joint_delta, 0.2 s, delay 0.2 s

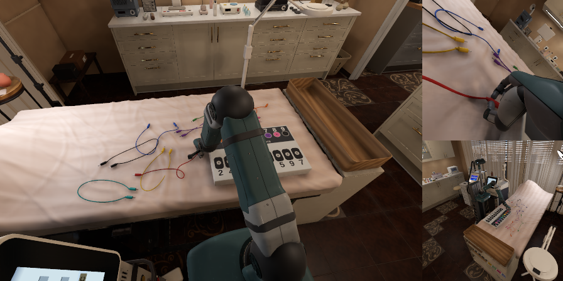R joints -8 49 109 -15 0, 613 91 3, 0 0 -100, 99 14 0, 1, tips 18 36 106, 18 58 108, 6 45 63. Torso joints 620. Base. Head -12 49. Camera 16 156 798, 64 -14 -75, -21 -98 0

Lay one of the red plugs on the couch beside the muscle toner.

R500500500500500522t498481503i498519502m500499505 B500500500
